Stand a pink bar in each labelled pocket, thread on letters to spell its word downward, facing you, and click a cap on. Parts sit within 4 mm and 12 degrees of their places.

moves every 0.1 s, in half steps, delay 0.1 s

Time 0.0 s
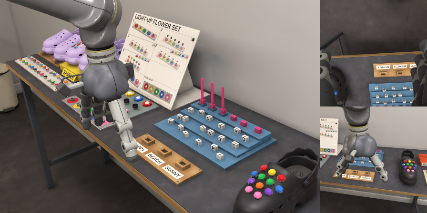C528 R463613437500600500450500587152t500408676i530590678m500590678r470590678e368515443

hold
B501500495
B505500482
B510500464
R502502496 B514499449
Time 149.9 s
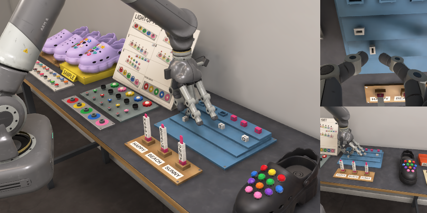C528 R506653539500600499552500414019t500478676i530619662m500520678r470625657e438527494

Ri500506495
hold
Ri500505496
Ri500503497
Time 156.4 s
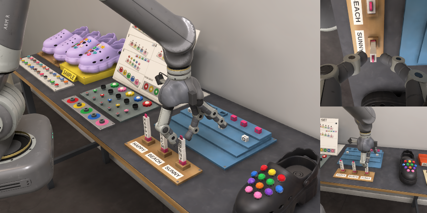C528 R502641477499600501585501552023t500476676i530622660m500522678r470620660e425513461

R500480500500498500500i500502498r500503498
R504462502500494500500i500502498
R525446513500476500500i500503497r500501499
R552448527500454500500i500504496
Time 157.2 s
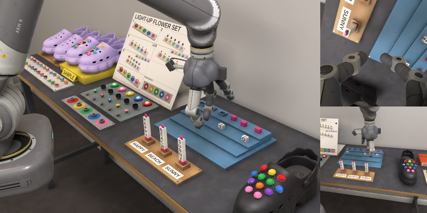C528 R519633486498600500545500589023t500476676i530621661m500522678r470625657e433517462

R583532541500418496500i500503497
R585532543502418496500
R587532545502420498500i500503497
R591534543502424498500i500503497
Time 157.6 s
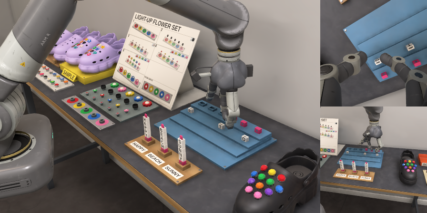C528 R538640496499600500484500599023t500476676i530619662m500522678r470625657e452529464

R591534545502432498500i500503497
R587532543500444498500i500503497
R568526534500466498500i500503497
R546518525
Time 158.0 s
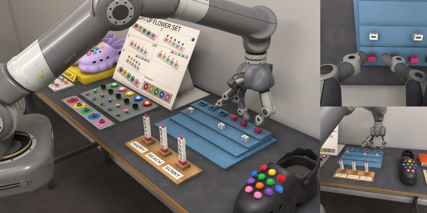C528 R557647505498600500441499581023t500476676i530617664m500522678r470625657e469547468

R523508513502498496500i500505496
hold
R500498498500500498500i500506495
Ri500505496
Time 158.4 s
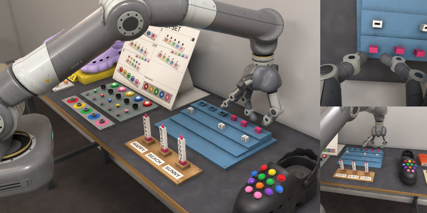C528 R561649508500600500439500579023t500476676i530620661m500522678r470625657e473554471

Ri500504496
Ri500503497
R500506500
R502514500
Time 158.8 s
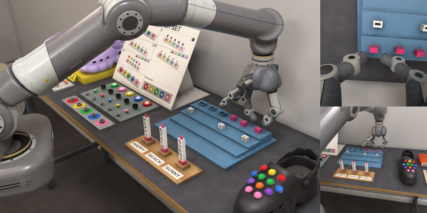C528 R561649508500600500439500579023t500476676i530624658m500522678r470625657e473554471

R502524500
R500528500
R500524500
R500516500
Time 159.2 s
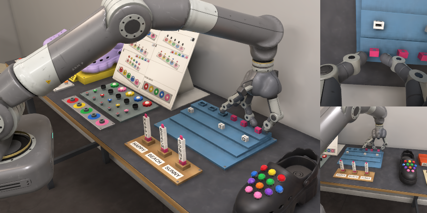C528 R561654508500600500439500579023t500476676i530624657m500522678r470625657e474556471

hold
R498502500
hold
hold
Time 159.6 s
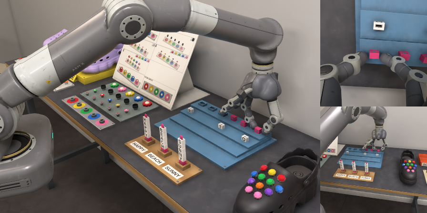C528 R561655508500600500439500579023t500476676i530624657m500522678r470625657e474556471

R500502500t500504500m500496500
Rt500505500m500495500
Rm500495500
Rt500501500m500499500
Rt500503499i500497503m500495498r500496503
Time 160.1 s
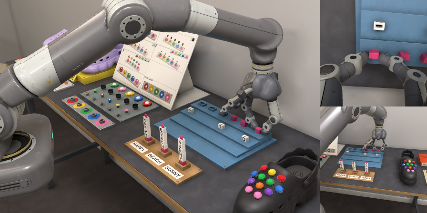C528 R561655507500600500439500579016t500479676i530624657m500519678r470625657e474556471

Ri500493506r500493506
R498498500i500493506r500493505
R494482498r500494505
R486464493t500503499i500495503r500494504
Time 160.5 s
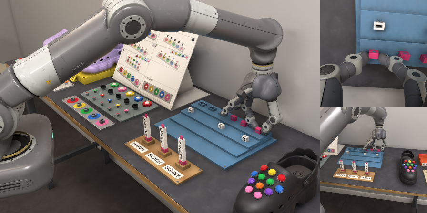C528 R561655508500600500439500579015t500479676i530619662m500517678r470619662e474556471

R453458477i500496503r500496504
R421462459i500495503r500495504
R405464450500502500500
R403466450i500497502r500499501
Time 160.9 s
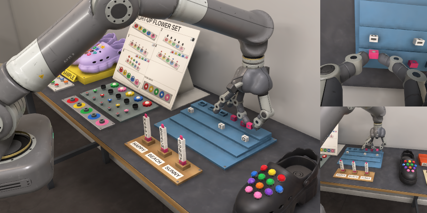C528 R549646501501600500439500579015t500479676i530613666m500517678r470612667e462538463

R403468452500502502500r500499500
R401466452
R401466452r500500499
R403466452500502502500m500496499r500501500
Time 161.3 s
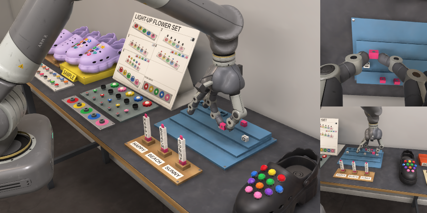C528 R530640492501600500440500580015t500479676i530611667m500517678r470610668e448526458

R403466452
R407468455
R428476464r500500499
R452484475
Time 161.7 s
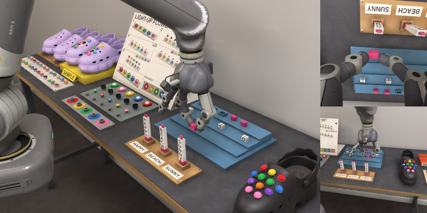C528 R509633481502600501440500580015t500479676i530611668m500518678r470612667e427514455

R477492487r500500499
Rr500499501
R500500500
hold
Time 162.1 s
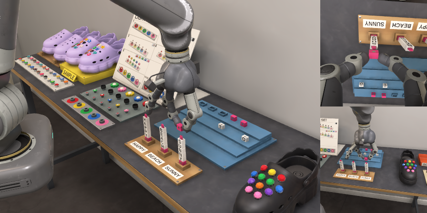C528 R502631478501600501440500580015t500479676i530611668m500518678r470611667e419511455

hold
R500508500
R500518500500498502500
R500520500
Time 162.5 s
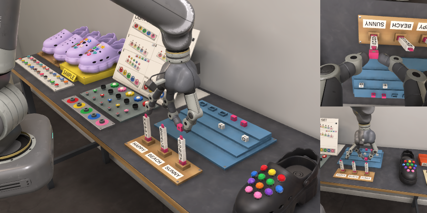C528 R502631478500600500440500580015t500479676i530611668m500518678r470610668e420512455

R502518500
R500516500
R500516502
R500512502
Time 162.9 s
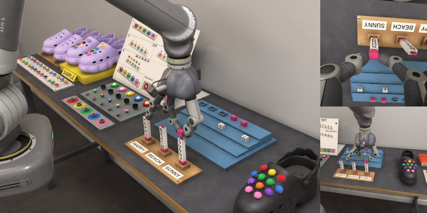C528 R502636478499600500440499580015t500479676i530611668m500518678r470610668e423513455

R500506500
hold
hold
R500500500
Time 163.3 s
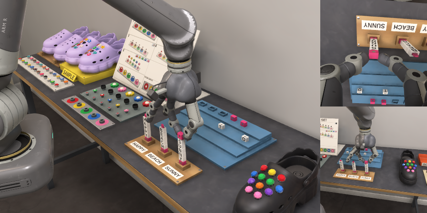C528 R502637478500600500440499580015t500479676i530611668m500518678r470610668e424513455

hold
Rt500502499m500497499
Rt500501500m500499500
Rt500499500m500501500
Rt500497500m500502500
Rt500497500m500502500
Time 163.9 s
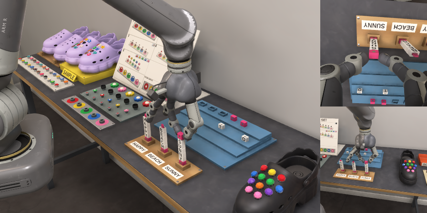C528 R502637478500600501440499580017t500479676i530611668m500519678r470610668e424513455

Rm500502500
R500498500i500506496m500502500r500506496
R502482502i500510493r500510493
R511470509i500510492r500511492
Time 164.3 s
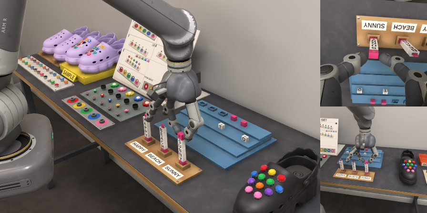C528 R502637478499600501440499580021t500476676i530614665m500521678r470613666e424513455

R538484530500498500500i500507494r500508493
R565510552500496500500
R580526563502494502500i500503497r500504496
R580528567502494502500
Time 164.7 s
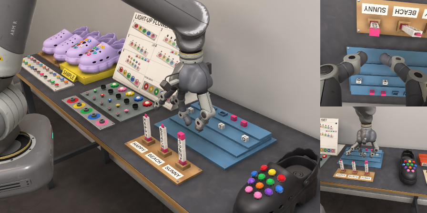C528 R515636488499600501438498578022t500476676i530623658m500521678r470620661e435518456

R580528567502494500500
R582528567502492498500
R582528565502492500500
R580526565502494500500
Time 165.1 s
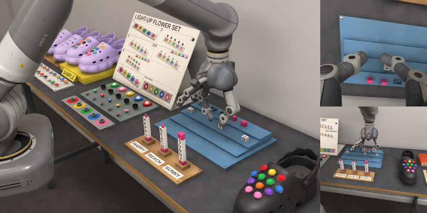C528 R530641501498600502434497575022t500476676i530624657m500521678r470621661e450527460

R580528563502496498500
R576526562502496498500
R559520549
R540514532
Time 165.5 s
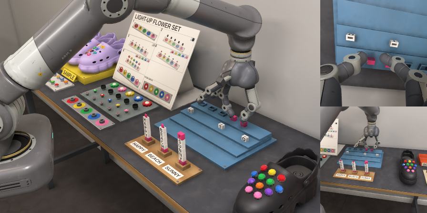C528 R547647515496600502432496573022t500476676i530624657m500521678r470621661e465543468

R519504515
R506500504
hold
hold
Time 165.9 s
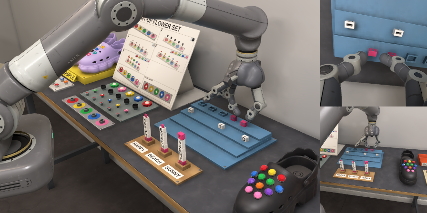C528 R550648518497600503432496573022t500476676i530624657m500521678r470621661e469549472

R500506500500498500500
R500514500
R500524500
R500528500
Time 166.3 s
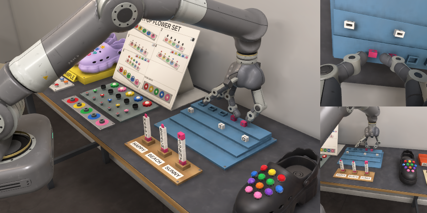C528 R550651518497600503431496572022t500476676i530624657m500521678r470621661e470550472

R500524500
R500516500
hold
R500502500
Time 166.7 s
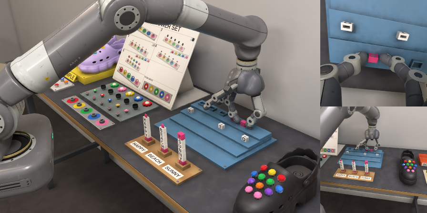C528 R551655518497600503431496572021t500477675i530624657m500521678r470621661e471551472

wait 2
Rt500504501m500495500r500504496
Rt500504500
Rt500505500m500495500
Rt500502499m500497499r500504496
Rt500502499i500497503m500495498r500502499
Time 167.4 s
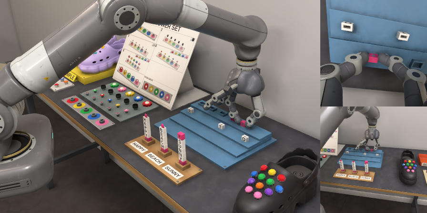C528 R551655517498600502431497572016t500479676i530624657m500518679r470620661e471551472

Rt500503499i500495504m500494498r500499500
R498494500i500494505r500498501
R496478498i500493505r500495504
R477464491t500504499i500494504r500493505
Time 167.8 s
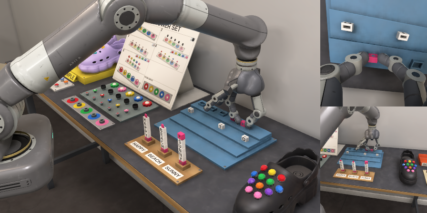C528 R550655518497600502431496572015t500479676i530620661m500517678r470619662e471551472

R445462479i500495504r500493505
R420466469e446428461
R412468463i500497503
R412470463
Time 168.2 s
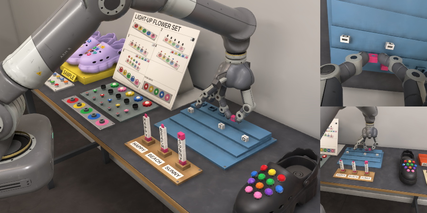C528 R540647514498600503431497572014t500480676i530614665m500517678r470612667e462539467

R410470467
R408470467
R408470465
R408472465
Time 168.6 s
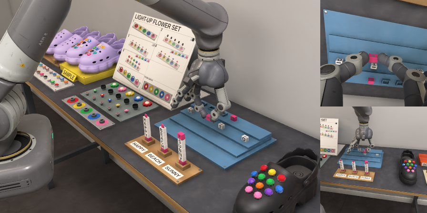C528 R520641506498600503431497572014t500480676i530612667m500517678r470611667e446525460

R410472465
R412470467
R414470467
R426476472
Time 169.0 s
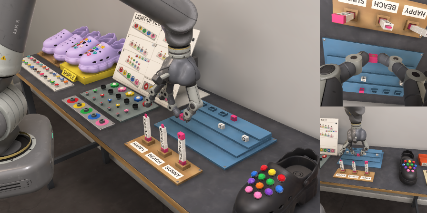C528 R500634498498600503431497572014t500480676i530612667m500517678r470611667e426514458

R447484479
R471490488
R490496497
R498500500
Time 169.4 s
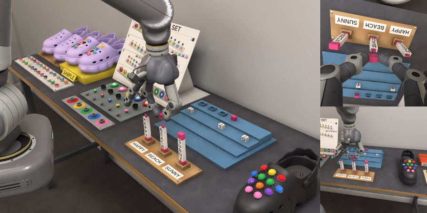C528 R488630493498600503431497572014t500480676i530612667m500517678r470611667e412509459

hold
hold
R500508500500506500500
R500518502500512500500
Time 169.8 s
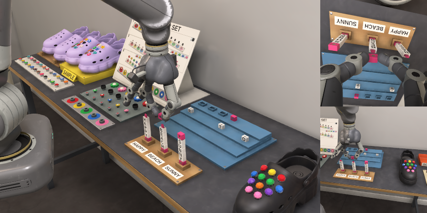C528 R488630493497600503431496572014t500480676i530612667m500517678r470611667e412510459

R500520502
R500518502
R500516500
R500514500
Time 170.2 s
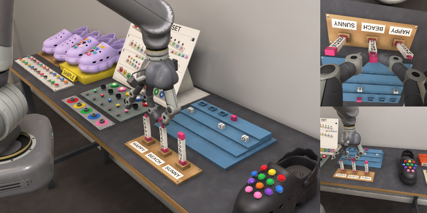C528 R488634494497600503435496576014t500480676i530612667m500517678r470611667e415510458

R500512500
R500508500500502500500
hold
hold
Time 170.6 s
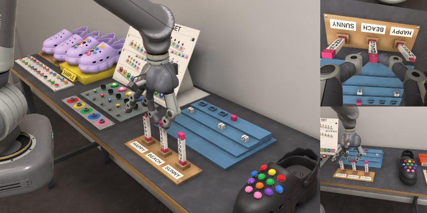C528 R488637494497600503435496576014t500480676i530612667m500517678r470611667e417511458

hold
Rt500501500m500497499
Rt500499500m500499500
Rt500499500m500502500
Rt500497500m500503500
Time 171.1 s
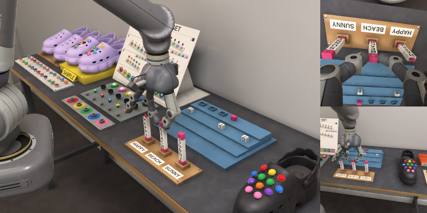C528 R488637494498600503436496576015t500479676i530612667m500517678r470611667e417511458

Rt500497500m500504500
Ri500501499m500504500r500501499
Ri500507495r500507495
Ri500510493m500501500r500510493
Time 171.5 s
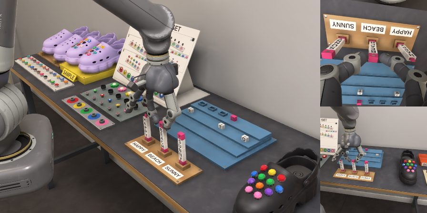C528 R488637494498600503436496576022t500476676i530612667m500521678r470611667e416511458

R500492500i500509493r500510493
R502476502i500506495r500506495
R521476513i500504496r500503497
R550492531r500503497
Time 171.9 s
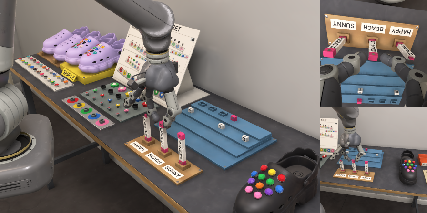C528 R489634494498600503436496576024t500475676i530622660m500523678r470622660e416510458

R575512544500502500500i500503497r500505496
R583522549498504500500i500505496
R583524551498504498500r500503497
R585524551i500503497
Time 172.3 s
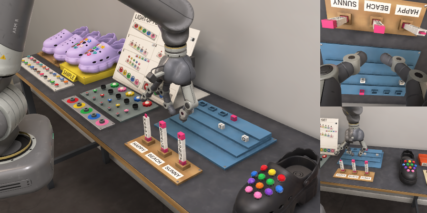C528 R502636502497600502437496577024t500475676i530622659m500523678r470624658e430516459

R585524549500504496500
R585524549500504496500
R583524551498504496500
R583524551498504496500
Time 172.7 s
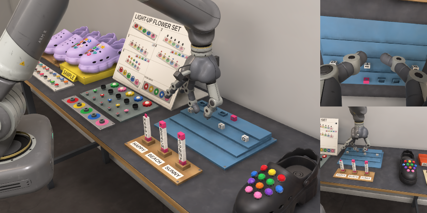C528 R521641514498600501439498579024t500475676i530625656m500523678r470625657e449527464

R583524549
R583522547500502498500
R570520540
R550514529
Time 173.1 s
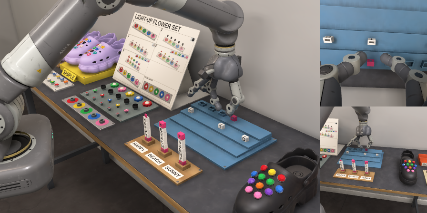C528 R539646524499600500440499580024t500475676i530625656m500523678r470625657e463541474

R529506516502500496500
R512502505
hold
hold
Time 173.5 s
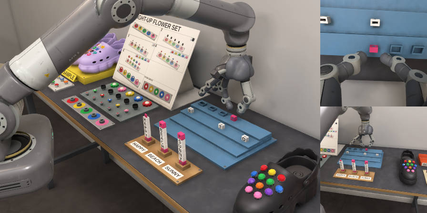C528 R546648529500600500441500581024t500475676i530625656m500523678r470625657e468548478

hold
R500506500
R500514500
R500524500
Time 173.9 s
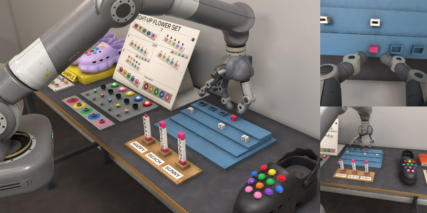C528 R546649529500600500441500581024t500475676i530625656m500523678r470625657e468549477

R500528500
R500524500
R500516500
hold
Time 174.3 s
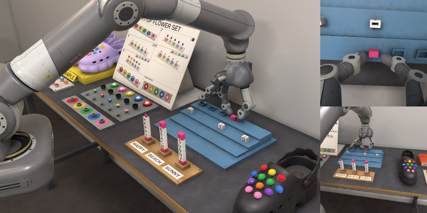C528 R546654529500600500441500581024t500475676i530625656m500523678r470625657e469550478

hold
hold
Rt500505500m500494500
hold
Rt500505500m500494500
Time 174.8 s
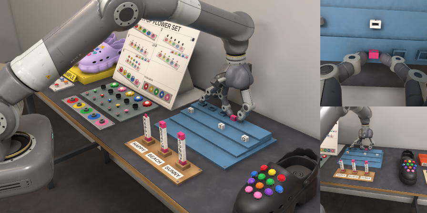C528 R546655529500600500441500581017t500478676i530625656m500519679r470625657e469550478

Rt500502499i500499501m500496498r500499501
Rt500503499i500494505m500495498r500494505
Rt500504499i500493506m500494498r500493506
R498492500i500492506r500492506
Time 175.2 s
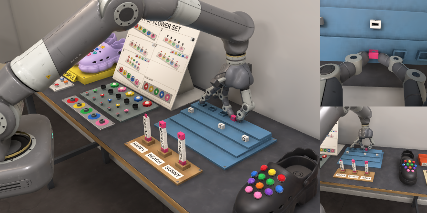C528 R546655529500600500441500581015t500479676i530622659m500517678r470622659e469550478

R494476498i500492506r500492506
R472464494i500493505r500493505
R439462484
R412466477
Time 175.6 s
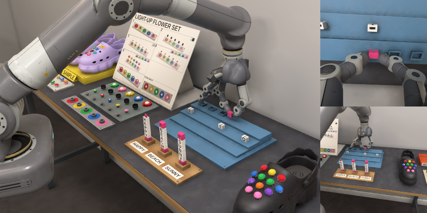C528 R542650528500600500441500581014t500480676i530613666m500517678r470613666e466547477

R404468476
R402470476
R402472476
R401472478
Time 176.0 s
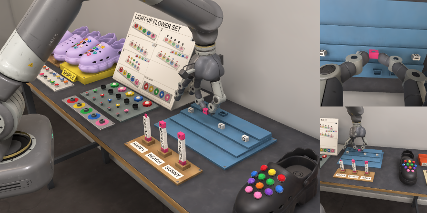C528 R521643523501600501441500581014t500480676i530612667m500517678r470612667e452530470

R401470478
R403470478
R402470476
R403472478
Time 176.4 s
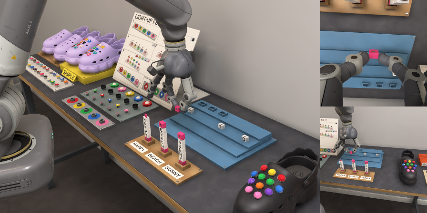C528 R499637517501600501441500581014t500480676i530612667m500517678r470612667e434518465

R405472478
R419476481
R441482485
R468490494
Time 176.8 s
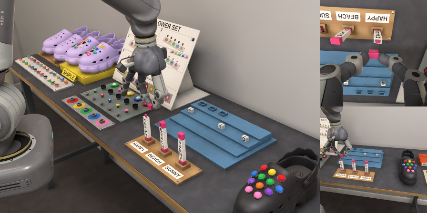C528 R480631513501600501441500581014t500480676i530612667m500517678r470612667e413510463

R488496499
hold
hold
R500508502
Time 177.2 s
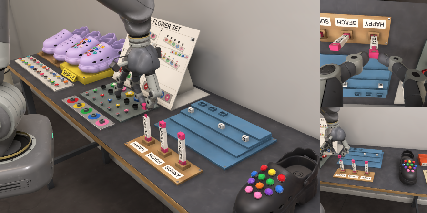C528 R477631512500600500441500581014t500480676i530612667m500517678r470612667e408509463

R500518502
R500520502
R502518500
R500516500
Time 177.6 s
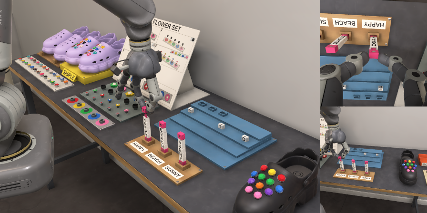C528 R477634512500600500441500581014t500480676i530612667m500517678r470612667e411509463

R500516500
R500512500
R500508500
hold
